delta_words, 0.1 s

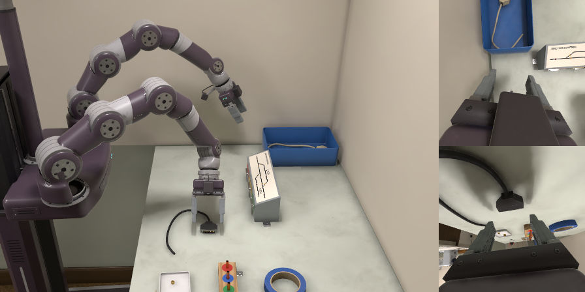R -33 904 1112, -1 77 -63, 100 2 0, 74. L 85 764 1573, 48 88 1, -20 12 -97, 66. Base. Camera 958, 0 50 87, 100 0 0

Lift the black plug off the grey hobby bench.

R right 1 down 17 near 7 tipaway 0 L right 0 tipaway 0 B500500500
